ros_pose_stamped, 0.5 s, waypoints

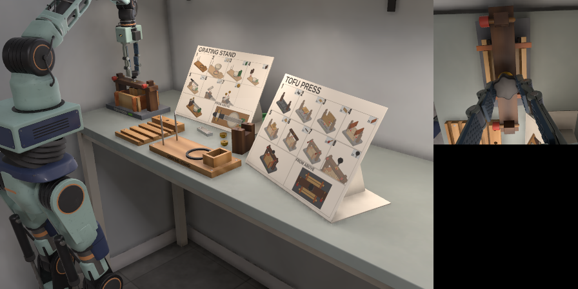R 638 231 177, 0 1 -100, 100 2 0, 39. Base. Camera -738 -1237 612, 74 56 -37, 59 -81 -5
pose: {position: {x: 0.6383, y: 0.2315, z: 0.1770}, orientation: {x: -0.699, y: -0.715, z: -0.003, w: 0.002}}
gripper: {position: 0.0386}
base: {forward: 0.0000, left: 0.0000, turn_left: 0.000}

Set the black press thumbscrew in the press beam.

pose: {position: {x: 0.6414, y: 0.2299, z: 0.1757}, orientation: {x: -0.972, y: -0.233, z: 0.001, w: 0.002}}
gripper: {position: 0.0293}
base: {forward: 0.0001, left: 0.0000, turn_left: 0.000}
